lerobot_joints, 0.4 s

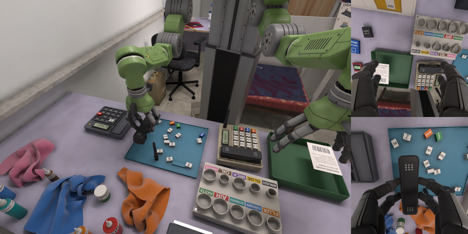R joints -19 7 33 66 128 138 37, 516 -47 112, -1 0 -100, -34 94 1, 32, tips 18 -24 146, 18 24 147, -18 24 146, -18 -24 146. L joints 37 -26 88 52 118 150 -163, 393 430 217, 0 0 -100, 42 -91 0, 126, tips 18 74 147, 18 -74 147, -18 -74 147, -18 74 147. Torso joints 771. Base. Camera 805 339 579, -57 -47 -68, -61 79 -3
{"right_j1.pos": -18.8, "right_j2.pos": 7.5, "right_j3.pos": 33.4, "right_j4.pos": 66.5, "right_j5.pos": 128.0, "right_j6.pos": 137.9, "right_j7.pos": 36.6, "right_grip.pos": 26, "right_thumb_x.pos": 18.5, "right_thumb_y.pos": -24.3, "right_thumb_z.pos": 146.2, "right_index_x.pos": 18.4, "right_index_y.pos": 23.9, "right_index_z.pos": 146.5, "right_middle_x.pos": -18.4, "right_middle_y.pos": 23.9, "right_middle_z.pos": 146.1, "right_ring_x.pos": -18.4, "right_ring_y.pos": -24.3, "right_ring_z.pos": 146.3, "left_j1.pos": 36.8, "left_j2.pos": -25.7, "left_j3.pos": 87.8, "left_j4.pos": 51.7, "left_j5.pos": 118.5, "left_j6.pos": 149.8, "left_j7.pos": -163.5, "left_grip.pos": 100, "left_thumb_x.pos": 18.4, "left_thumb_y.pos": 74.0, "left_thumb_z.pos": 146.6, "left_index_x.pos": 18.4, "left_index_y.pos": -74.1, "left_index_z.pos": 146.5, "left_middle_x.pos": -18.4, "left_middle_y.pos": -74.1, "left_middle_z.pos": 146.5, "left_ring_x.pos": -18.4, "left_ring_y.pos": 74.1, "left_ring_z.pos": 146.5, "t1.pos": 771.2, "forward.pos": 0.0, "left.pos": 0.0, "turn_left.pos": 0.0}

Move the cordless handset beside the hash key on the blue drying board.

{"right_j1.pos": -17.5, "right_j2.pos": 13.0, "right_j3.pos": 22.0, "right_j4.pos": 63.4, "right_j5.pos": 138.3, "right_j6.pos": 121.7, "right_j7.pos": 45.7, "right_grip.pos": 14, "right_thumb_x.pos": 18.5, "right_thumb_y.pos": -8.3, "right_thumb_z.pos": 140.5, "right_index_x.pos": 18.4, "right_index_y.pos": -0.4, "right_index_z.pos": 137.8, "right_middle_x.pos": -18.4, "right_middle_y.pos": 1.8, "right_middle_z.pos": 137.8, "right_ring_x.pos": -18.4, "right_ring_y.pos": -1.2, "right_ring_z.pos": 137.9, "left_j1.pos": 36.9, "left_j2.pos": -25.9, "left_j3.pos": 88.0, "left_j4.pos": 51.8, "left_j5.pos": 118.5, "left_j6.pos": 149.8, "left_j7.pos": -163.6, "left_grip.pos": 100, "left_thumb_x.pos": 18.4, "left_thumb_y.pos": 74.0, "left_thumb_z.pos": 146.6, "left_index_x.pos": 18.4, "left_index_y.pos": -74.1, "left_index_z.pos": 146.5, "left_middle_x.pos": -18.4, "left_middle_y.pos": -74.1, "left_middle_z.pos": 146.5, "left_ring_x.pos": -18.4, "left_ring_y.pos": 74.1, "left_ring_z.pos": 146.5, "t1.pos": 771.2, "forward.pos": 0.0, "left.pos": 0.0, "turn_left.pos": 0.0}
